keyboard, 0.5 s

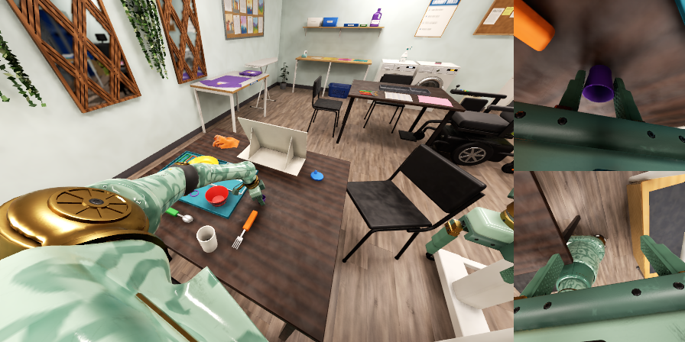R 436 368 150, 0 100 -1, 88 0 -47, 110. L 22 656 558, 34 94 6, -16 0 99, 39. Base. Head 42 40. Camera 677, 0 65 76, 100 0 0

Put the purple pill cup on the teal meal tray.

L> a2 r25 w1 q1 x3
